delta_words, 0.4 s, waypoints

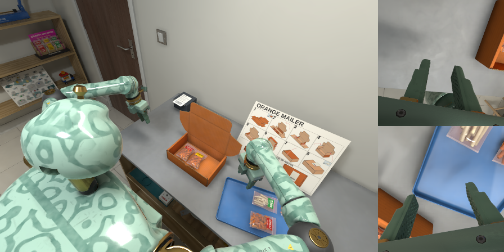R 257 717 400, 0 100 2, 27 2 -96, 66. L -210 658 692, 24 97 -4, 77 -21 -60, 30. Base. Camera 1657, 2 71 70, 100 -2 0

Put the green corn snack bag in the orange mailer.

R right 80 down 28 near 42 tipnear 1 cw 35 tipleft 1 L left 1 away 1 tipaway 0 B500500500
